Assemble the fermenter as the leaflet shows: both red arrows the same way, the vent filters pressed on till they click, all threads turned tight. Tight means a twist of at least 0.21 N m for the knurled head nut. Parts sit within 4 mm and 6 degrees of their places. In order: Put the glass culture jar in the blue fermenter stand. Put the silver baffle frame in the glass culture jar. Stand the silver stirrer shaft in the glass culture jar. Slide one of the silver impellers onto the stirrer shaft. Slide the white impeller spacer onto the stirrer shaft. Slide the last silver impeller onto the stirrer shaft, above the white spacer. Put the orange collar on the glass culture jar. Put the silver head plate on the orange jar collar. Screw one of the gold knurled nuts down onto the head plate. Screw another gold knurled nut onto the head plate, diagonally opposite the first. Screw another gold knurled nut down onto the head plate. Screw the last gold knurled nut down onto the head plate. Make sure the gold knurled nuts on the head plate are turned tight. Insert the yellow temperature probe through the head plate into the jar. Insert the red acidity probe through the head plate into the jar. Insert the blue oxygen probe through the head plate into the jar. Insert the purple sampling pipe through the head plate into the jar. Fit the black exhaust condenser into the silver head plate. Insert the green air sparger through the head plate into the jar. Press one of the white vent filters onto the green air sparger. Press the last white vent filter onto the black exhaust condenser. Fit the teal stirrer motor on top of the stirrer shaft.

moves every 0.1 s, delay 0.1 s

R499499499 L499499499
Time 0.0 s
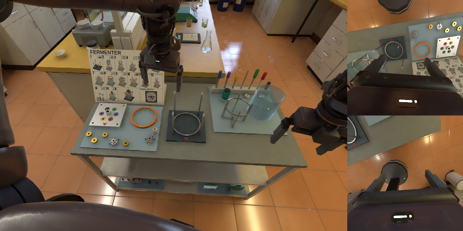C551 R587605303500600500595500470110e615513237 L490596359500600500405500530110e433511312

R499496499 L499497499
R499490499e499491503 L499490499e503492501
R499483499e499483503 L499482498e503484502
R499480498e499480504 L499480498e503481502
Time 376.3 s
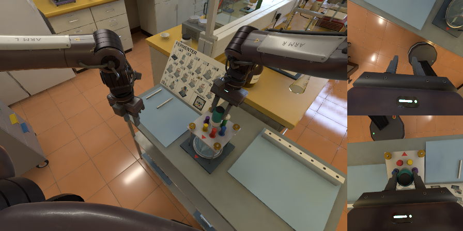C551 R543622346482597482431500572041e573528285 L462624340500600500588500452037e400534305

R501503497
R501504497
R500504497
R500504498
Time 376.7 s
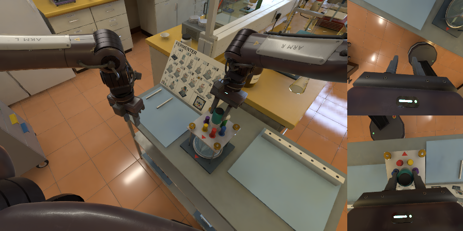C551 R543623346482597482431500572041e573529285 L462624340500600500588500452037e400534305

R501504498
R501504498
R501503498
R501503498
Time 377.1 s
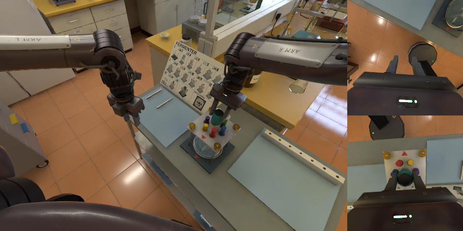C551 R543626346481597482431500572041e573531286 L462624340500600500588500452037e400534305

R501504498
R500504498
R500504498
R501504498
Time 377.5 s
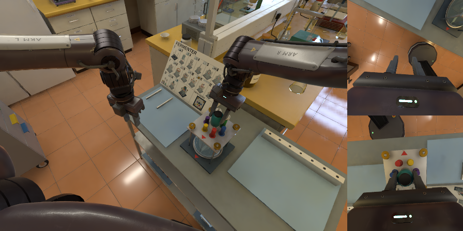C551 R543628346481597482431500572041e573532286 L462624340500600500588500452037e400534305

R501504498
R501503498
R501502498
hold
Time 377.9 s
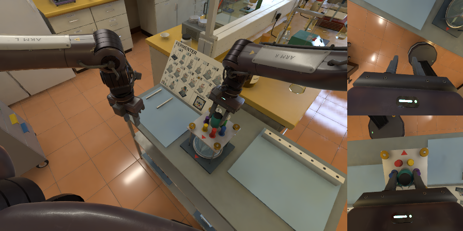C551 R543630346481597482431500572041e573534286 L462624340500600500588500452037e400534305

hold
hold
R501499499
hold
hold
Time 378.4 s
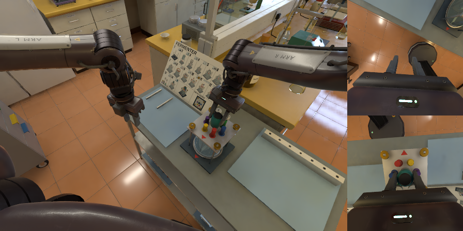C551 R543630346481597482431500572041e573534287 L462624340500600500588500452037e400534306

hold
R501500498501500500510
R501500498501500500509
hold
hold
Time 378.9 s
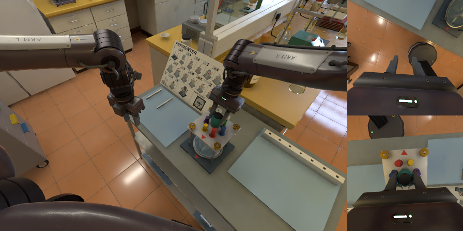C551 R543631346481597482431500572041e574534287 L462624340500600500588500452037e400534306

hold
R500499498
hold
hold
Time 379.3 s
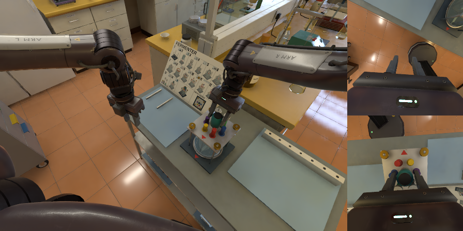C551 R543631346481597482431500572050e573534286 L462624340500600500588500452037e400534305

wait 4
R502500498
hold
hold
hold
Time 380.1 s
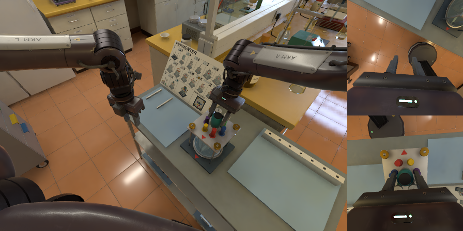C551 R543631346481597482431500572050e574534286 L462624340500600500588500452037e400534305

R500490497
R500480497
R501472498
R502468496
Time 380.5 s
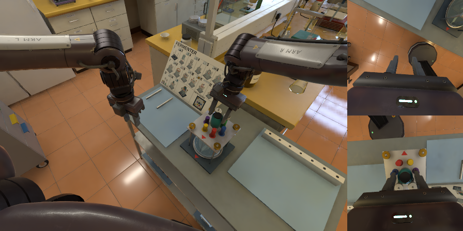C551 R543626346481597483431500572050e574531285 L462624340500600500588500452037e400534305

R507465491500502499500
R516468484501504498500
R530483472503507497500
R542500461504510496500
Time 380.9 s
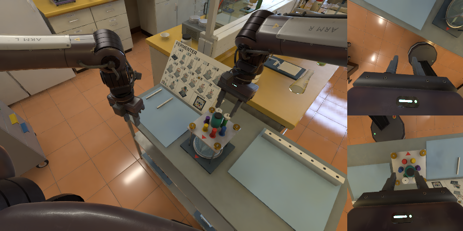C551 R546612343483597484433500574050e579522280 L462624340500600500588500452037e400534305

R547507456503512496500e552495465
R547507456503512495500
R545508456503512494500
R544508456503512494500e541512459
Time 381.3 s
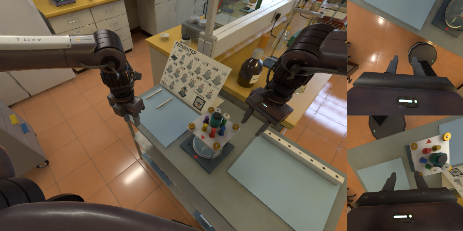C551 R568614323488599494449500586050e601519264 L462624340500600500588500452037e399534306

R545507456502512494500
R545507457502511494500
R540508462502510495500
R533510468501509496500
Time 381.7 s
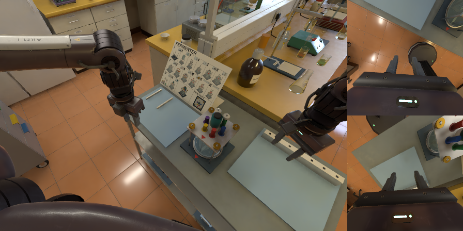C551 R587618304496600499465500594050e618524243 L462624340500600500588500452037e399534306

R520514480500505497500
R508515492500502498500
R502509498
hold
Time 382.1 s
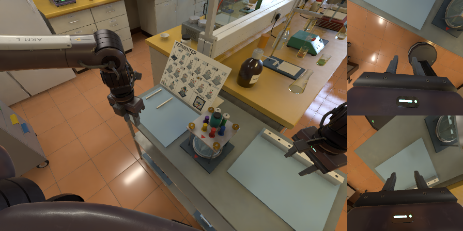C551 R595624297500600500472500596050e623529234 L462624341500600500588500452037e399534306

R499500498
hold
hold
hold
